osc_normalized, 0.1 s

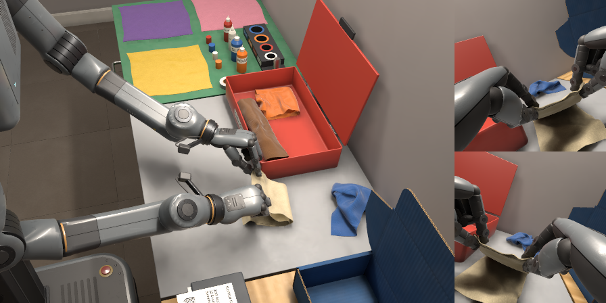R 574 -202 79, 54 25 -80, 84 -19 51, 0, tips 14 39 124, 24 53 126, 6 45 64, -14 43 56. L 595 -101 80, 37 -48 -80, -84 20 -51, 0, tips 16 -39 124, 24 -52 125, 6 -45 63, -14 -43 57. Base. Camera 300 -844 971, 20 67 -72, 96 -28 1

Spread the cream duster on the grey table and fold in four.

[-0.035, 0.010, -0.053, -0.003, -0.011, -0.008, 1.00, 0.000, 0.000, 0.000, 0.000, 0.000, 0.000, 0.000, 0.000, 0.000, 0.000, 0.000, 0.000, -0.029, 0.010, -0.052, -0.002, -0.013, -0.003, 1.00, 0.000, 0.000, 0.000, 0.000, 0.000, 0.000, 0.000, 0.000, 0.000, 0.000, 0.000, 0.000, 0.000, 0.000, 0.000]
